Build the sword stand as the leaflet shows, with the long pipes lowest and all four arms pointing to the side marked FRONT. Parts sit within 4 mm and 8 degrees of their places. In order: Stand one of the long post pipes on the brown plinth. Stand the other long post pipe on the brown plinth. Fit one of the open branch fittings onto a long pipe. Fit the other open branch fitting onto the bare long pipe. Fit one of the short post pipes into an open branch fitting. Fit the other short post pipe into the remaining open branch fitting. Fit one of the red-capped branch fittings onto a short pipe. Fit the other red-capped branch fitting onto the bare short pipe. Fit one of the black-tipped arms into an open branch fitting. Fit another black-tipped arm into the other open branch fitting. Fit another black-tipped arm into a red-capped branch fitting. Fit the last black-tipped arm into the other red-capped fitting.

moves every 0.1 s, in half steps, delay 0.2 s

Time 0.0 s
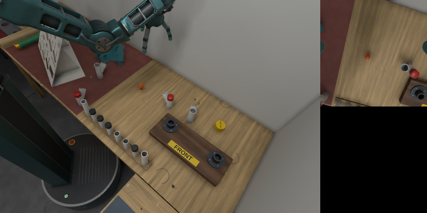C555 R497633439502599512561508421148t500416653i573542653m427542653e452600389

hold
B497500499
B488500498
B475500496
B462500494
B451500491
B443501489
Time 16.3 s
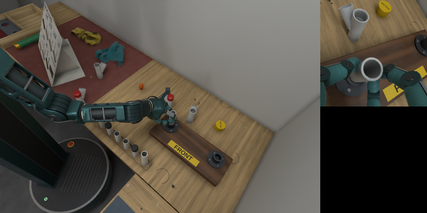C555 R522680359571570503504500400016t500469655i507504652m492505652e416641341

hold
Rt500506498i499499499m502499499
Rt500502500i499500500m501500500
Rt500500499i501500500m499500500
Rt500500499
Rt500500499i502501500m498501500
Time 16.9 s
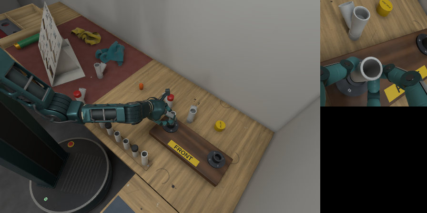C555 R522681359571570503504500400018t500466656i508504652m492505653e416641341

R497498501t500499500i503501500m497502500
R487486501t500497499i507504500m493504500
R472472499t500494498i516509500m482510499
R459460494t500492498i519511500m480511500
R450458486500504500500t500489498i520512500m481511500
R437460464500512496500t500489499i517510500m485509500
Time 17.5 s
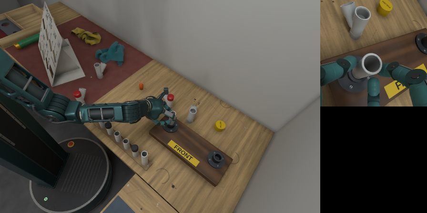C555 R520679359571571503504500400032t500462654i515508652m484509652e413642341

R426468438499520491500t500494500
R419478417498526488500t500499500m495503500
R420484405498532488500t500503500
R421488401498536488500t500504500
R424492400498538488500t500504500
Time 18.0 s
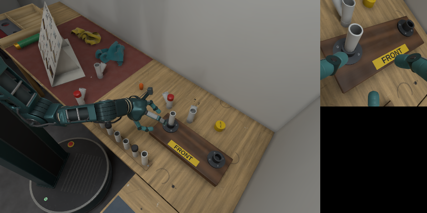C555 R503670347574567494492500400074t500450653i537522652m462522652e395648340

R436498398496538488500t500503500
R450504404496534490500
R482514428496524494500
R508522454497512497500
R517518479498504499500
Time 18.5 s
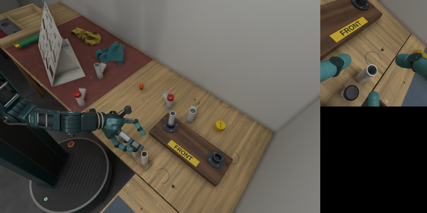C555 R485668321575559469461501408072t500455653i538522652m462522652e375649344

hold
hold
hold
hold
hold
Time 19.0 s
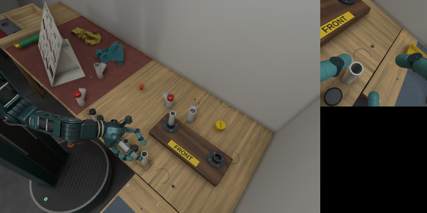C555 R487671315573558465457500410072t500455653i538522652m462522652e376649344

Rt500496500i492495502m509495502
Ri493496503m507496503
Rt500497500i493496503m507496503
Ri493496502m507496502
Ri492495501m509495501
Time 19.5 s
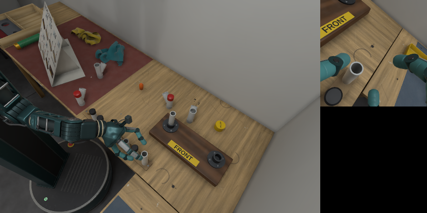C555 R486671315573558464456500410066t500453653i534519654m467519654e376649344

Ri490494500m510494500
Ri489494499m511493498
Ri489493498m512493497
Ri488493497m512493497
Ri488493497m511494497
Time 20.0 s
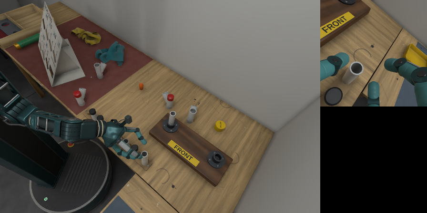C555 R486671315574558464456500410048t500452653i522513656m479512656e376649344

Ri491495497m508495497
Rm505497498
R501504498
R505520498i498499499
R512536496500502500500
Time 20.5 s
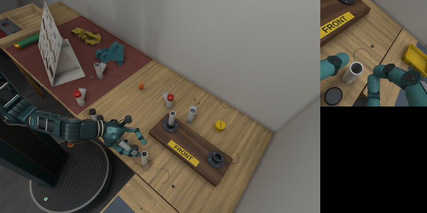C555 R486671315574558464456500410027t500452653i507504652m493504652e376649344

R512550496
R511554494
R509552495
R508544497
R508538501
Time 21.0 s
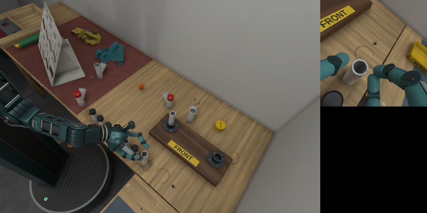C555 R489680314573558464456500410027t500452653i507504652m493504652e377649343

R509532504
R507520505
hold
hold
hold
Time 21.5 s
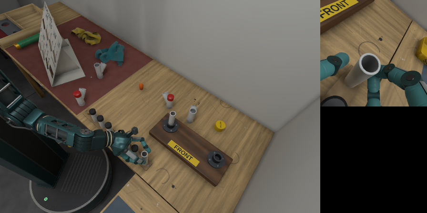C555 R491689314573558464456500410027t500452653i507504652m493504652e379649342

Rt500516500
Rt500516501
Rt500516500
Rt500516499
Rt500517498m503498498
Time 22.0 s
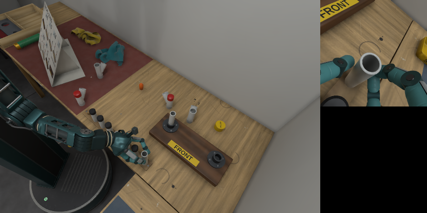C555 R491689314573558464456500410019t500463653i507504652m493504652e379649342

Rt500518497i497498499m505497498
Rt500522494i495497498m508496497
Rt500526490i493496496m510494495
Rt500527489i492495494m512493493
Ri490494493m514492491
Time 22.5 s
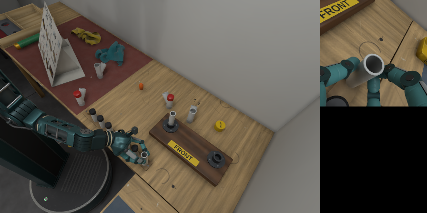C555 R491689314573558464456500410017t500468656i508504653m492505653e379649342

hold
hold
R500480500
R501458498
R509440489499502497500
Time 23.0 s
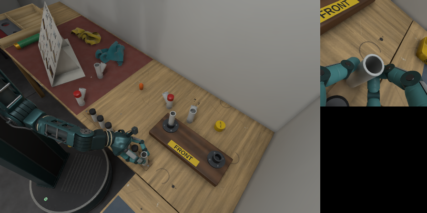C555 R491689314573558464456500410016t500468655i507504652m492504652e379649342

R519438473499504497500
R542448444501510498500
R564464416502514496500
R577476400501514498500
R579480396501514498500
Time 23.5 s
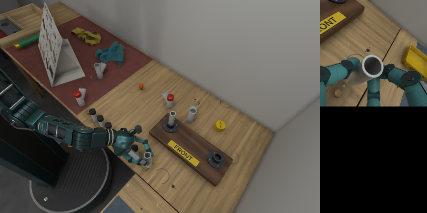C555 R496676306572557461452501412016t500468655i507504652m492504652e384649340

R576482399500512500500
R568484407499512502500
R553488429501508503500
R536492450501506503500
R517496474
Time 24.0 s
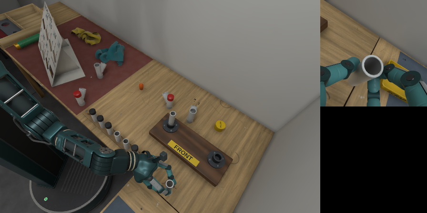C555 R516671280567557453442501418016t500468655i507504652m492504652e407643327

hold
hold
hold
hold
hold
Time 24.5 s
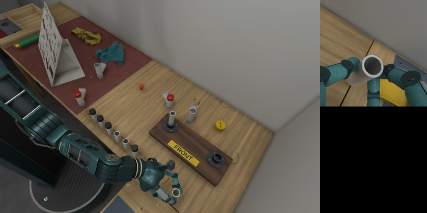C555 R519670276566558452441501419016t500468655i507504652m492504652e413639322

B504500503
B515500513
B530501527
R509504504 B545502539
B555502546
B559502549
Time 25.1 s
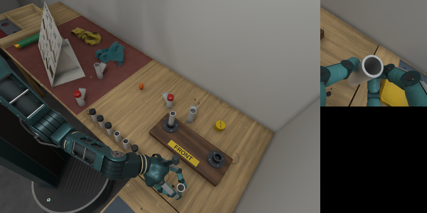C555 R526669281569557455444501417016t500468655i507504652m492504652e420640324

B557502550
B550502545
B539501535
B524501521
R494496498
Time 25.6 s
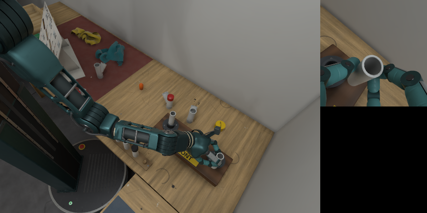C555 R565671310575558467459501409016t500468655i507504652m492504652e451640333

R492496494
hold
hold
hold
hold
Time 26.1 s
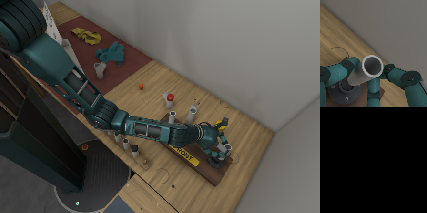C555 R570670316576558470462501407016t500468655i507504652m492504652e457640336

hold
hold
hold
R499506504501500506500
R504514508503500512500
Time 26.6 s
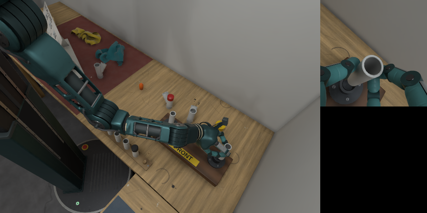C555 R571671316576558470462501407016t500468655i507504652m492504652e457640336

R504518508
R502518504501500506500
R497520500
R497516500
R497512500
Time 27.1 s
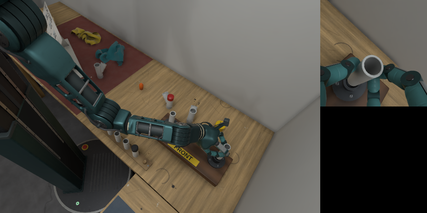C555 R571674318572563471462500407016t500468655i507504652m492504652e459639336

hold
hold
hold
R500510500
R500520500
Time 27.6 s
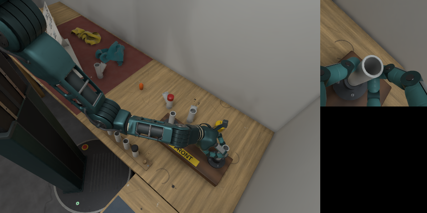C555 R571676318572563471462500407016t500468655i507504652m492504652e459639336

R500526500
R500524500
hold
R500506500
hold
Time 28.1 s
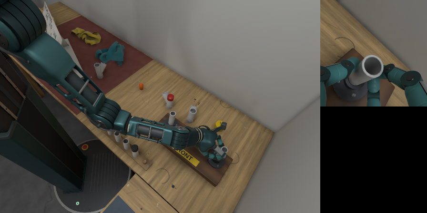C555 R571681318572563471462500407016t500468655i507504652m492504652e459638336

R500502500
Rt500507498i499499500m502499499
Rt500502499i499500500m501500500
Rt500500499i501500500m499500500
Rt500500499
Rt500499500i502501500m498501500
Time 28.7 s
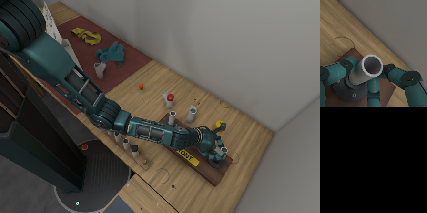C555 R571681317572563471462500407018t500466656i507504652m492505653e459638336

Rt500499500i502501500m498501500
R499498502t500497499i507504500m493504500
R485486507t500495498i516509500m482511499
R471474513t500492498i520511501m479512500
R458464516t500489498i520512500m480512500
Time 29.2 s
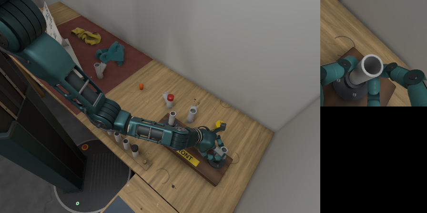C555 R570681318572563471462500407027t500463655i512507652m487507652e459638336

R452460522502498501500t500489499i517510500m485509500
R435458534503496502500t500494499
R421458546505494504500t500499500m495503500
R409462560508490506500t500503500
R403464568508484509500t500504500
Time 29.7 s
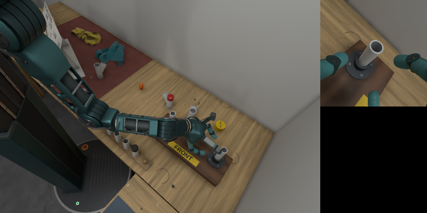C555 R557672324572564473464501407074t500450652i537521652m463521652e448644339

R398472574509480512500t500504500
R400478578509478512500t500503500
R402484579508474513500
R402486579508470513500
R402488582508468513500
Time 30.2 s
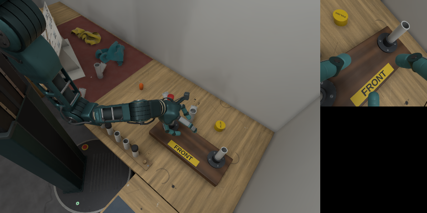C555 R534665341570570487477505403072t500455652i538522652m462522652e430648344

R402492582505466514500
R404492583503462512500
R404494583503458512500
R404494583505456511500
R404494583503454510500
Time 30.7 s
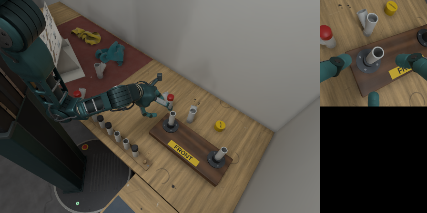C555 R506662364561578511507508401072t500455652i538522652m462522652e416649347

R403494585504450508500
R403494585502446507500
R404496583504444505500
R404496583503442502500
R404496583506440499500
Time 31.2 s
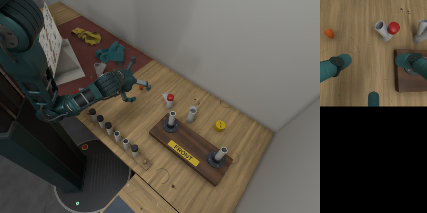C555 R483660384548582533543511410072t500455652i538522652m462522652e407648346

R404494583507438498500
R403494585508436493500
R403496585507438490500
R403500588510440490500
R408504589511442488500
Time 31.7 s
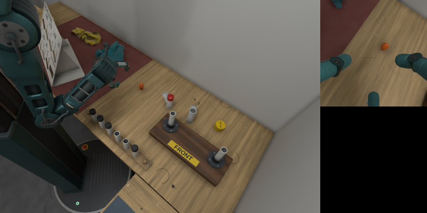C555 R455659407524579556585511449072t500455652i538522652m462522652e405648340

R411510594514446488500
R416518597514450488500
R428530598513460489500
R441540593510470493500
R463542574508482496500
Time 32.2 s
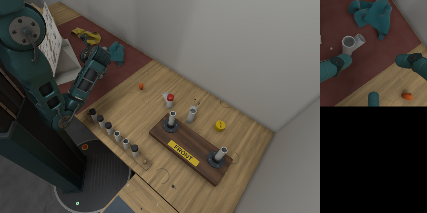C555 R432661431503572569600503493072t500455652i538522652m462522652e414649339

R484536553
R497520528
hold
hold
hold
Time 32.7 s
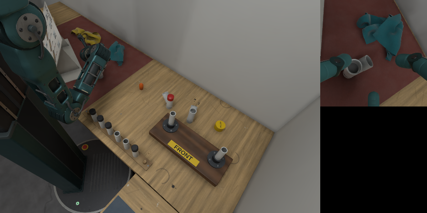C555 R425669445498569572600500503072t500455652i538522652m462522652e419649346

Rt500489500i490495500m510494500
Ri493496503m507496503
Ri493496503m507496503
Ri493496502m507496502
Ri492496501m508496501
Ri491495500m509495500
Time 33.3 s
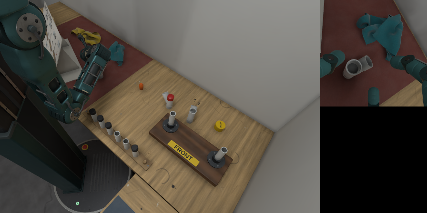C555 R425669445498569572600500503069t500445653i532518655m468518655e419649346

Ri491495500m510495500
Ri490494499m510494499
Ri489494498m511494498
Ri489493497m512493497
Ri490494497m510494497
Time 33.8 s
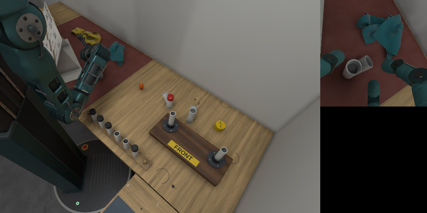C555 R425669445498569573600500503047t500445652i518510655m483510655e419649346

hold
R499504502
R498520506498500499500i498499499m502499499
R497540510
R498552513
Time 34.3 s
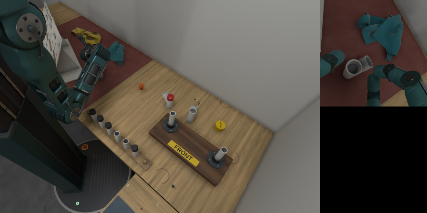C555 R425669445498569572600500503032t500445652i507504652m493504652e419649346

R499556512
R498552509
R500548507
R495542506
R494534505
